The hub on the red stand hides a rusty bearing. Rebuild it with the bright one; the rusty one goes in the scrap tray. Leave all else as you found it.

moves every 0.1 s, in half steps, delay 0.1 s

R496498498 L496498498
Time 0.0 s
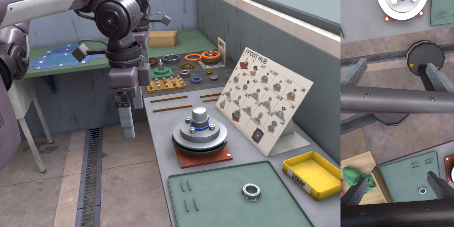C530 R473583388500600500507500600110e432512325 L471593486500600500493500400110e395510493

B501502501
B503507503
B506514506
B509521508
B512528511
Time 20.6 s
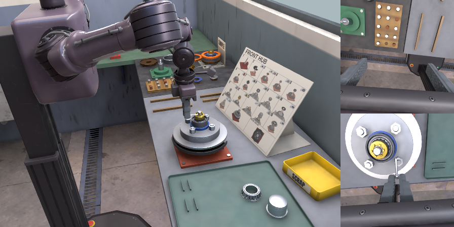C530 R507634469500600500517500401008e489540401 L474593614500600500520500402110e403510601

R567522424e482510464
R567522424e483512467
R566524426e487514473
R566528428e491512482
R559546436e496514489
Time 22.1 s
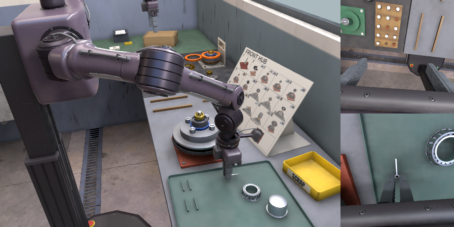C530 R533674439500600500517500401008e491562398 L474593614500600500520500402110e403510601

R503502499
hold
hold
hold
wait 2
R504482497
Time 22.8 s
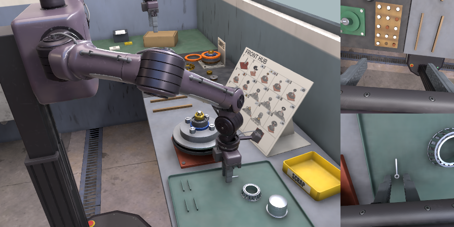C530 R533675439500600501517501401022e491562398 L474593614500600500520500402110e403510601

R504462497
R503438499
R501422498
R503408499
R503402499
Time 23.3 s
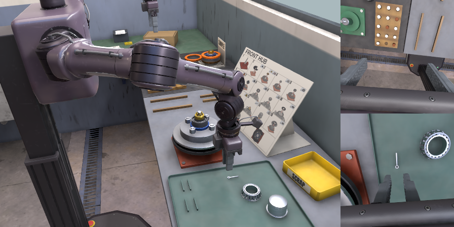C530 R533659439500600501517501401022e488556394 L474593614500600500520500402110e403510601

R500400504
R496404512499500502528
R491414531e492458503
R482430554e501450521
R472454573e509458531
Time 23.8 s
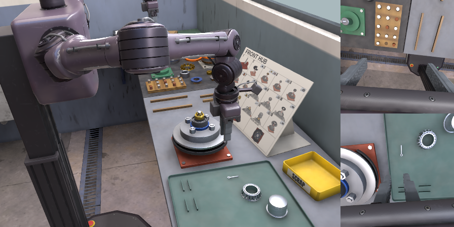C530 R530632446500600501517501401023e485543393 L474593614500600500520500402110e403510601

R468476585e518472540
R467490591500500500500e519470550
R465496592e520472557
R465498588
R467498582
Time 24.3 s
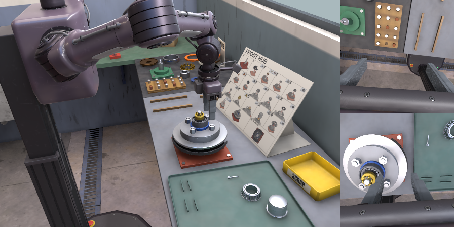C530 R520628471500600500517500401050e491536408 L474593614500600500520500402110e403510601

R475506568
R482518549
R494534526
R500544509
R503542499
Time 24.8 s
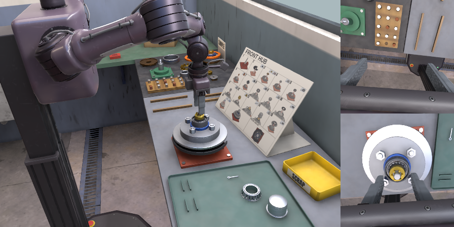C530 R516635483500600500517500401050e495540417 L474593614500600500520500402110e403510601

R504534497
R503518499
R503504499
hold
R501500498500500500479
hold
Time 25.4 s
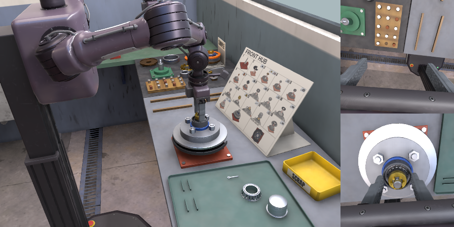C530 R516640483500600500517500401050e496542417 L474593614500600500520500402110e403510601

hold
hold
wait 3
R504498497500500500494
hold
hold
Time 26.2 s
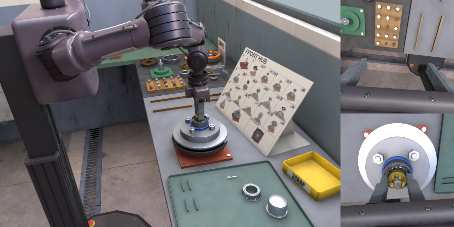C530 R515640482500600500517500401033e496542417 L474593614500600500520500402110e403510601

R503500499
R503498499
R503484499e496484503
R503466499e492474498
R503454499
R504450497
R504458488
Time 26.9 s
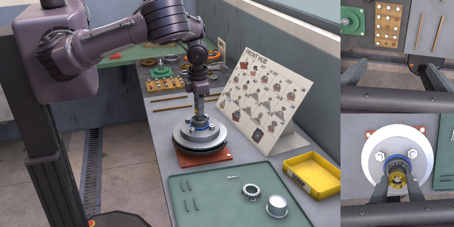C530 R515634483501600500517500401033e495538416 L474593614500600500520500402110e403510601

R505472478
R506492458
R506510440
R507520420
R507526407e470510431
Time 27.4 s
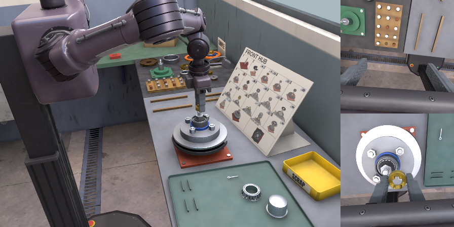C530 R516629472500600500517500401033e490538404 L474593614500600500520500402110e403510601

R507526403e464508433
R506526404
R508526405
R508528403
R508530405
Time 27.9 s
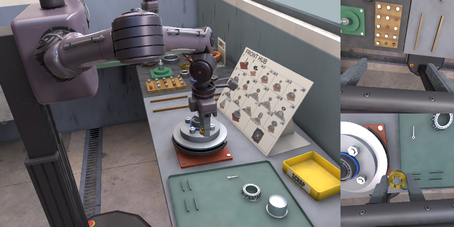C530 R517637445500600500517500401033e479543386 L474593614500600500520500402110e403510601

R507536407
R505552420
R505568437e478544473
R506584461e492552485
R505592480e501552494
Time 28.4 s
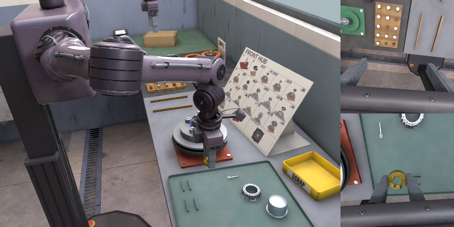C530 R518651424500600500517500401033e472554377 L474593614500600500520500402110e403510601

R504586493e504544500
R504572497e505538503 Le487506500
R503550499e504528504
R503534499
R503524499
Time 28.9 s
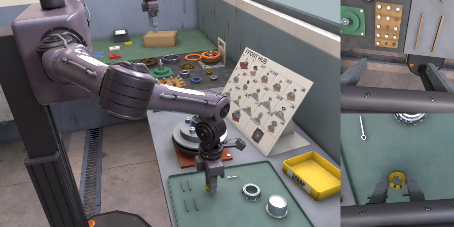C530 R518671423500600500517500401033e475563379 L474593614500600500520500402110e403510601

R501518498502500501515
R503510499
hold
hold
hold
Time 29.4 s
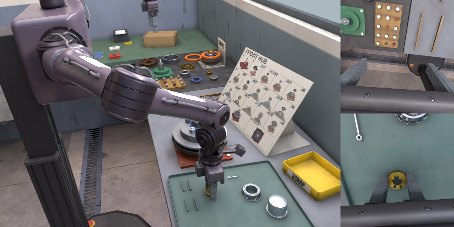C530 R518674423500600501517500401033e476564380 L474593614500600500520500402110e403510601

hold
hold
hold
R503480499500514500500
R504458497500528500500
R504434497500544500500
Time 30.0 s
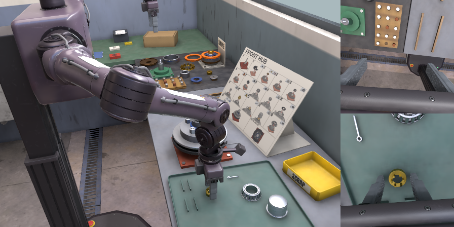C530 R518670423500600501506500400048e474563378 L474593614500600500520500402110e403510601

R501416498499558502500
R503402499499568502500
R504396500499572502500
R504398506499576502500e485466490
R502406514500580500488e493448501
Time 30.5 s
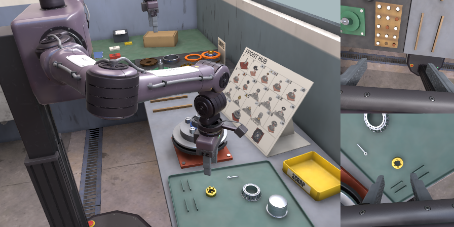C530 R518643423500600500445500417048e469556374 L474593614500600500520500402110e403510601

R501422530500584500500e502442510
R502442546501584503500e514448521
R501464561501584503500e527460531
R501482574499586502500e536464540
R500492580500586500500e537466546
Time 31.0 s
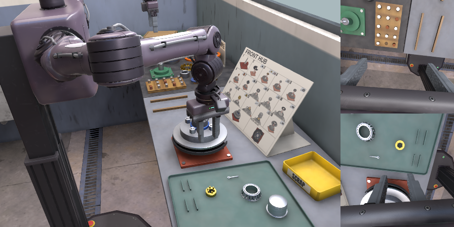C530 R517629438500600500402500482036e475543382 L474593614500600500520500402110e403510601

R500496585502586501500
R499496587502586501500e540476558
R499498587502586501500e539476565
R499496587500584500500e539490565
R499498587502584501500e534488566
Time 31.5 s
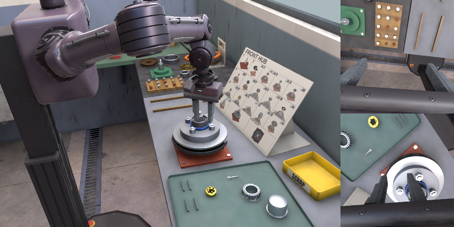C530 R516628462500600499419501559036e487538399 L474593614500600500520500402110e403510601

R499498582502582501500e528484568
R500498576500578500500e526492565
R500508563502562501500e521504551
R501520543502544501500
R503534521501526498500
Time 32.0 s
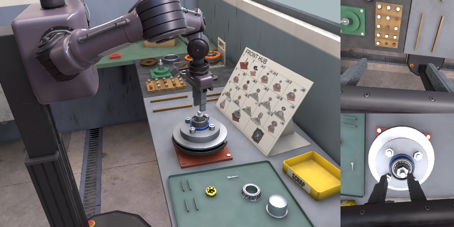C530 R516630481500600500470500595036e494538415 L474593614500600500520500402110e403510601

R504546506
R503544499502502501500
R503536499502500501479
R503520499
hold
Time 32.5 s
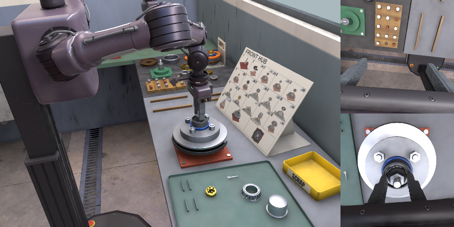C530 R515641482500600500475500597036e496544417 L474593614500600500520500402110e403510601

hold
hold
hold
hold
hold
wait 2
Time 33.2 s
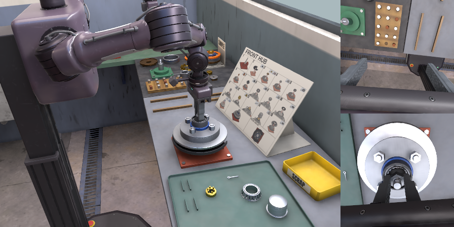C530 R515641482500600500474500597023e496543417 L474593614500600500520500402110e403510601

R504500500500456500500e498484508
R504498500500410500500
R503498499500394500500
R503498499500394500500e494472512
R503498499500394500500
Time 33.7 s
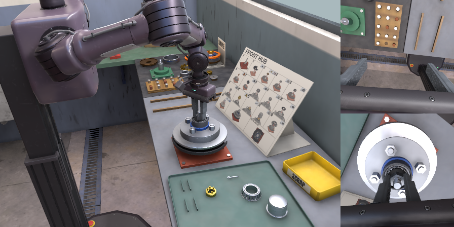C530 R515641482500600500416500554023e495539419 L474593614500600500520500402110e403510601

R503498499500394500500
R503498499500394500500e494472517
R503498499500394500500e495482509
R503498499500394500500
R503498499500394500500e499496502
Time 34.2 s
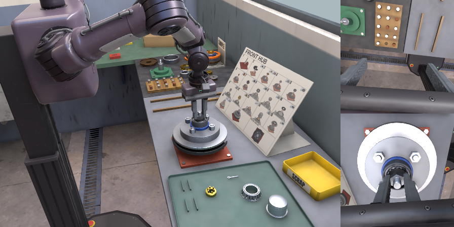C530 R515641482500600500410500457023e494534421 L474593614500600500520500402110e403510601

R504498500500394500500
R504498500500394500500e500500500
R504498500500394500500
R504498500500394500500e499498497
R503498499500394500500
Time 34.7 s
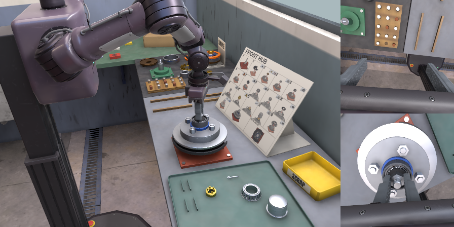C530 R515640482500600500490500401023e494534422 L474593614500600500520500402110e403510601

R503498499502394501500e499500497
R503498499502394501500
R503498499500394500500e501500498
R504498500500394500500
R504498500502394501500e497494501
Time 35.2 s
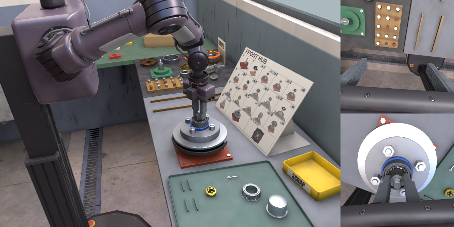C530 R515640482500600500579500439023e494534422 L474593614500600500520500402110e403510601

R504498500502394501500e499500497
R503498499500394500500
R503498499500394500500e499498497
R503498499500394500500
R503498499500394500500e500500500
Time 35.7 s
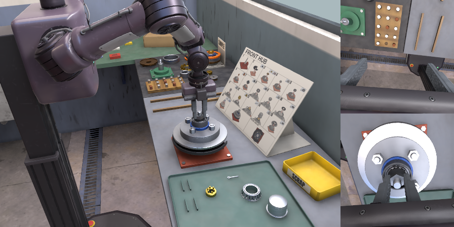C530 R515640482500600500597500525023e494534422 L474593614500600500520500402110e403510601

R503498499500394500500
R503498499500394500500
R503498499500402500500
R503498499500438500500
hold
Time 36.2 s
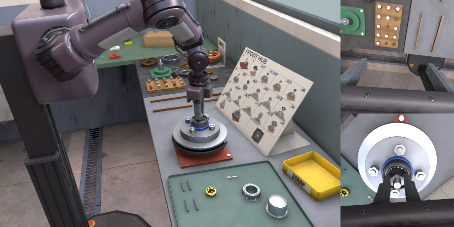C530 R515640482500600500534500594023e493530423 L474593614500600500520500402110e403510601

hold
hold
R503500499500500500510
hold
hold
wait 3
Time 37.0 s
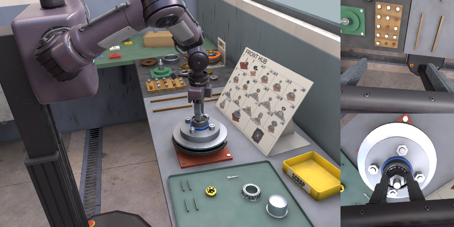C530 R515640483500600500533500594033e493530424 L474593614500600500520500402110e403510601

R504498497500524500500
R504498497500568500500
R504500497502596501500
R503500499502604501500
R503498499500604500500
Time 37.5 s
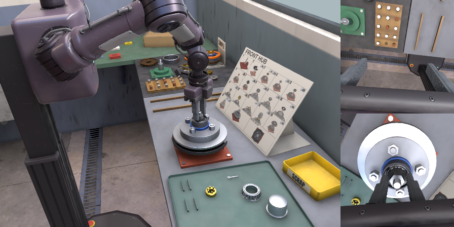C530 R516640482500600501577499564033e494535420 L474593614500600500520500402110e403510601

R503498499499604502500e504516496
R504500500500604500500
R503500499500606500500
R501500498500606500500
R504500497500604500500
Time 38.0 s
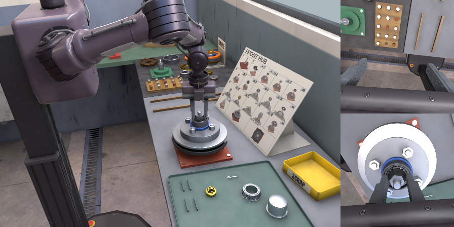C530 R516640483500600500595500470033e496542418 L474593614500600500520500402110e403510601

R504500497502604501500e502512496
R503500499500606500500
R503498499500606500500e502508501
R503498499500604500500e500500500
R503498499500604500500
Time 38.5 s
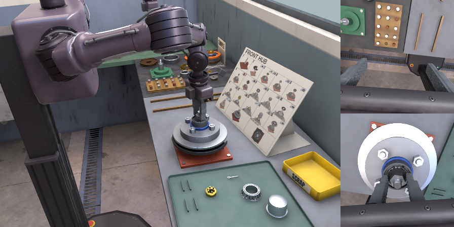C530 R516640482500600500525500403033e496545416 L474593614500600500520500402110e403510601

R503500499500606500500e500494504
R504500497500606500500
R503498499500604500500e501504498
R503500499502604501500e498492499
R504500497502604501500
